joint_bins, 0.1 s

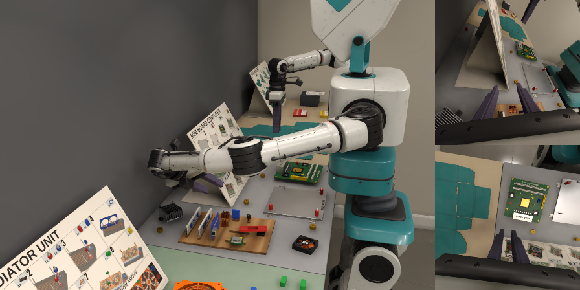R joints 123 70 -117 122 -79 88 -130, 369 -309 167, 0 0 -100, 0 100 0, 20. L joints 81 34 -98 53 144 -87 114, 505 135 100, -36 -71 -61, -87 0 50, 50. Torso joints 400. Base. Camera 82 1303 722, 30 -88 -36, -95 -31 -3

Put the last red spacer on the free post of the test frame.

128 128 128 128 128 128 128 39 128 126 128 128 128 129 130 100 128 128 128 128
